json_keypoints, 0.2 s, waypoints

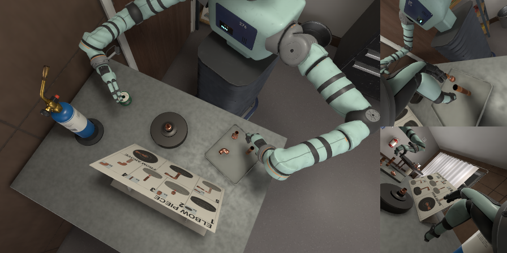R 576 -172 165, 22 53 -82, 33 75 57, 81, tips 13 -10 103, 18 89 104, 3 90 105. L 378 340 124, 0 0 -100, 42 91 0, 38, tips 13 -14 105, 18 -64 105, 4 -65 105. Base. Camera 689 314 979, -23 -22 -95, -68 74 -1
{"right": {"points": [549.7, -235.6, 263.6, 558.9, -210.1, 136.3, 592.2, -134.4, 193.7], "thumb": [12.7, -10.4, 103.3], "index": [17.8, 89.1, 104.2], "middle": [3.4, 89.7, 105.2]}, "left": {"points": [377.5, 340.7, 244.4, 389.9, 366.9, 124.3, 365.2, 314.0, 124.4], "thumb": [12.9, -13.6, 104.7], "index": [17.6, -64.2, 105.0], "middle": [3.5, -64.9, 105.1]}, "base": [0.0, 0.0, 0.000]}

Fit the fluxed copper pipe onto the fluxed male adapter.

{"right": {"points": [549.5, -235.3, 263.8, 559.0, -210.1, 136.5, 591.9, -134.2, 193.7], "thumb": [12.6, -10.3, 103.3], "index": [17.8, 89.0, 104.3], "middle": [3.4, 89.6, 105.3]}, "left": {"points": [373.7, 340.1, 223.9, 384.2, 362.3, 103.8, 363.2, 317.3, 104.0], "thumb": [12.9, -21.6, 103.7], "index": [17.7, -60.2, 105.0], "middle": [3.5, -62.9, 105.0]}, "base": [0.8, 0.1, -0.001]}
